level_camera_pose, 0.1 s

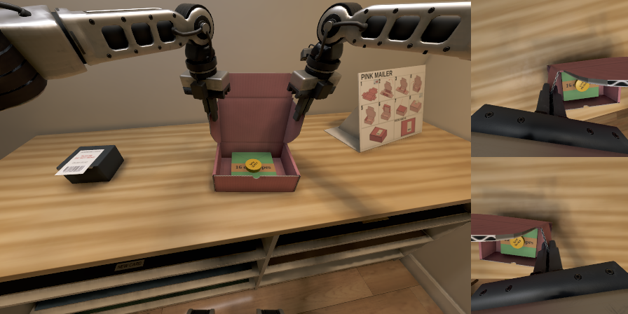R 186 205 431, -7 98 17, 94 1 33, 2. L -67 207 432, 7 98 16, 94 -1 -34, 3. Base. Head 0 40. Camera 401, 0 65 76, 100 0 0
R547551358493598517594501533002 L483552358507598516594499466003 B500500500 E500500

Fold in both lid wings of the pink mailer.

R545551357497599517598500518000 L485552358504599516598499480000
